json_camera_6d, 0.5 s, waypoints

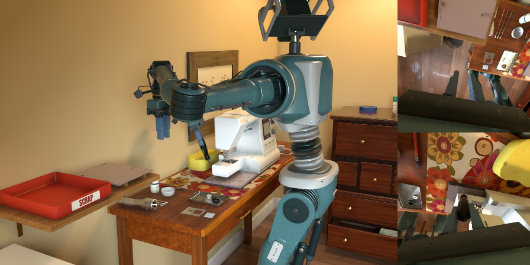R 12 44 1864, 34 92 21, 3 -24 97, 25. L -115 8 1324, 1 98 21, 51 -19 84, 23. Base. Camera 1382, -2 -98 -21
{"right": {"position": [0.012, 0.044, 1.864], "rotation": [-0.940, 0.326, 0.104, 0.026, -0.236, 0.971], "gripper": 0.025}, "left": {"position": [-0.115, 0.008, 1.324], "rotation": [-0.863, -0.096, 0.496, 0.505, -0.188, 0.842], "gripper": 0.023}, "base": [0.000, 0.000, 0.000]}

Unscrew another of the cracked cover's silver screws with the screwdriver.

{"right": {"position": [0.012, 0.042, 1.865], "rotation": [-0.636, 0.049, 0.770, 0.696, -0.396, 0.599], "gripper": 0.000}, "left": {"position": [-0.115, 0.008, 1.325], "rotation": [-0.863, -0.096, 0.496, 0.505, -0.188, 0.842], "gripper": 0.023}, "base": [0.000, 0.000, 0.000]}
